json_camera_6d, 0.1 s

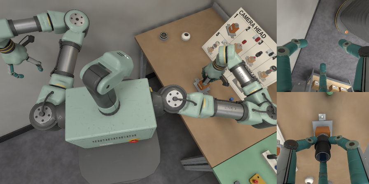R 378 -67 974, -1 39 92, -99 -11 4, 31, tips 0 -23 146, 19 12 146, -20 13 146. L -496 -110 808, -1 39 92, 99 12 -4, 81, tips 0 49 146, 42 -24 146, -42 -24 146. Base. Camera 1781, 0 -39 -92
{"right": {"position": [0.378, -0.067, 0.974], "rotation": [-0.115, 0.913, -0.393, -0.993, -0.108, 0.040], "gripper": 0.031, "thumb": [0.000, -0.023, 0.146], "index": [0.019, 0.012, 0.146], "middle": [-0.020, 0.013, 0.146]}, "left": {"position": [-0.496, -0.110, 0.808], "rotation": [0.122, -0.914, 0.387, 0.993, 0.116, -0.038], "gripper": 0.081, "thumb": [0.000, 0.049, 0.146], "index": [0.042, -0.024, 0.146], "middle": [-0.042, -0.024, 0.146]}, "base": [0.000, 0.000, 0.000]}

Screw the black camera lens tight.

{"right": {"position": [0.378, -0.068, 0.973], "rotation": [-0.650, 0.698, -0.300, -0.760, -0.600, 0.252], "gripper": 0.016, "thumb": [0.000, 0.008, 0.127], "index": [-0.017, -0.010, 0.116], "middle": [0.015, -0.012, 0.117]}, "left": {"position": [-0.496, -0.110, 0.808], "rotation": [0.122, -0.914, 0.387, 0.993, 0.116, -0.038], "gripper": 0.082, "thumb": [0.000, 0.049, 0.146], "index": [0.042, -0.024, 0.146], "middle": [-0.042, -0.024, 0.146]}, "base": [0.000, 0.000, 0.000]}
